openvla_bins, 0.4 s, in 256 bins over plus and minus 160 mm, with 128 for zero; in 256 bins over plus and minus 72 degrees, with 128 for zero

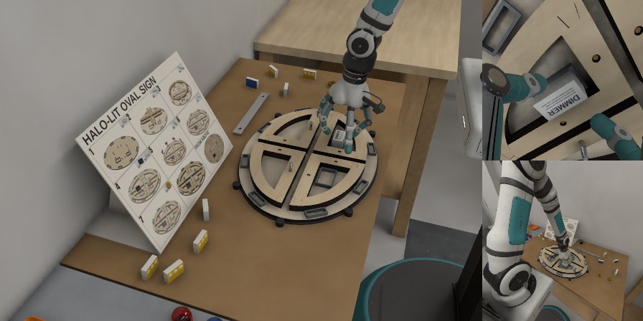R 266 -86 1305, -10 78 61, -94 -28 21, 86, tips 0 -37 146, 115 -37 127, 21 29 147, -47 65 148, -115 -37 127. Base. Camera 786, -1 -80 -60

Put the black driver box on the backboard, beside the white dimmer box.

117 117 131 127 126 127 148 128 128 128 128 128 128 128 128 128 126 131 127 132 129 132 128 128 128
